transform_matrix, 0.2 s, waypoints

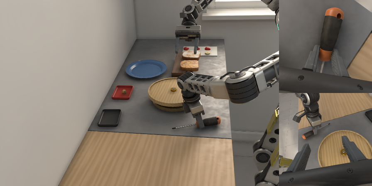R 479 0 1100, 0 82 -57, 100 0 0, 70. L 391 226 879, -25 -9 -96, -36 93 0, 27. Base. Camera 295 1351 1686, 25 -83 -50, -96 -25 -7
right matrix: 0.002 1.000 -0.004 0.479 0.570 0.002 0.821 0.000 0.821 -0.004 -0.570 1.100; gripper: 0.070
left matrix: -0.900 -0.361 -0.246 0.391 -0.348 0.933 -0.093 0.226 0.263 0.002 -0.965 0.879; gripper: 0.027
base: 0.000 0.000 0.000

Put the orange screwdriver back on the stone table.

left matrix: -0.900 -0.361 -0.246 0.391 -0.348 0.933 -0.093 0.226 0.263 0.002 -0.965 0.878; gripper: 0.040
